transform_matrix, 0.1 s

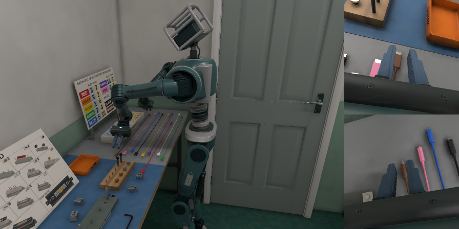R 424 -401 57, 0 -68 -73, -100 0 0, 17. L 419 219 56, -2 84 -55, 100 2 0, 21. Base. Camera -149 1355 711, 20 -91 -36, -98 -21 0
right matrix: -0.001 -1.000 0.002 0.424 -0.729 -0.001 -0.684 -0.401 0.684 -0.002 -0.729 0.057; gripper: 0.017
left matrix: -0.014 1.000 -0.015 0.419 0.546 0.021 0.838 0.219 0.838 0.004 -0.546 0.056; gripper: 0.021
base: 0.000 0.000 0.000

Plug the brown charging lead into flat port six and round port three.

right matrix: -0.001 -1.000 0.002 0.424 -0.729 -0.001 -0.684 -0.401 0.684 -0.002 -0.729 0.056; gripper: 0.024
left matrix: -0.015 1.000 -0.015 0.419 0.547 0.021 0.837 0.219 0.837 0.004 -0.547 0.055; gripper: 0.026
